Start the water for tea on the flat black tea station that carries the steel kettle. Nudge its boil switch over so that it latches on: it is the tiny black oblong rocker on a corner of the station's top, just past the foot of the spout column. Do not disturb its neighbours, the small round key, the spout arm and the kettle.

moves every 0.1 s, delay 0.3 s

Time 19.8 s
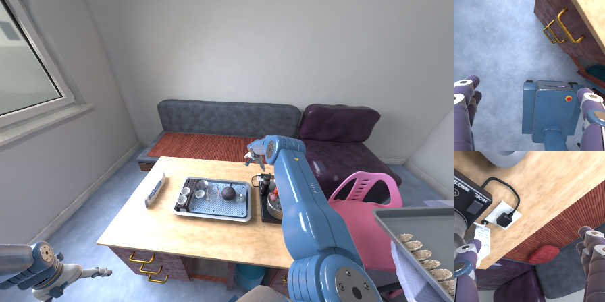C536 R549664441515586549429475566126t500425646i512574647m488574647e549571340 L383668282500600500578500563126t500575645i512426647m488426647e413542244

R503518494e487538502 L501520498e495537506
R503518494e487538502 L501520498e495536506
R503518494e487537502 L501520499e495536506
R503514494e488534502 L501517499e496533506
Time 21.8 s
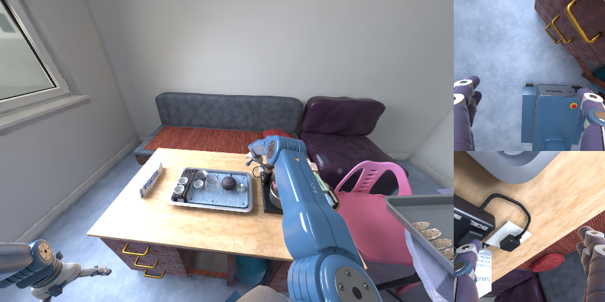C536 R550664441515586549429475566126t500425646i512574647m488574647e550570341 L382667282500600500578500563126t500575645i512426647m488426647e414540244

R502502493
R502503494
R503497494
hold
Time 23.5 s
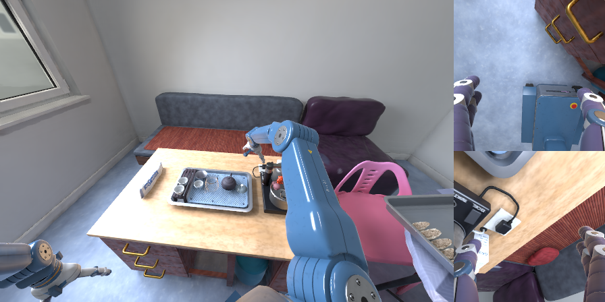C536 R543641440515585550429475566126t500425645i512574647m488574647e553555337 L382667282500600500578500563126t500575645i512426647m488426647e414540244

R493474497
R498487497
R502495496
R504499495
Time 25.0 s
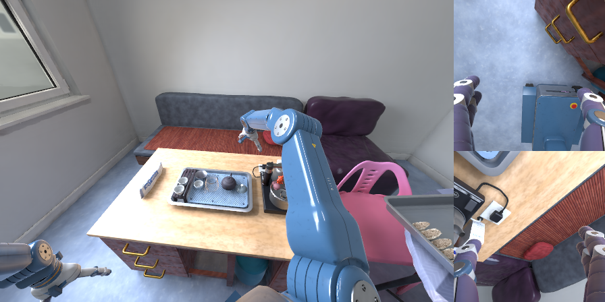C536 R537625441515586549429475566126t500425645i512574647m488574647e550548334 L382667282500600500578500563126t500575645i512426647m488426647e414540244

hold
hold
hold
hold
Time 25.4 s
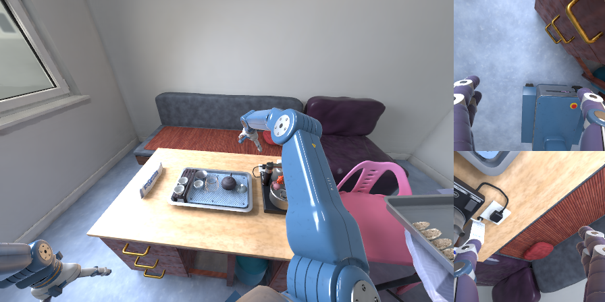C536 R537625441515586549429475566126t500425645i512574647m488574647e550548334 L382667282500600500578500563126t500575645i512426647m488426647e414540244

hold
hold
hold
hold
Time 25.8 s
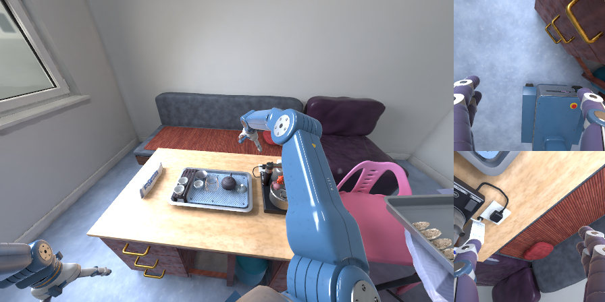C536 R537625441515586549429475566126t500425645i512574647m488574647e550548334 L382667282500600500578500563126t500575645i512426647m488426647e414540244

done
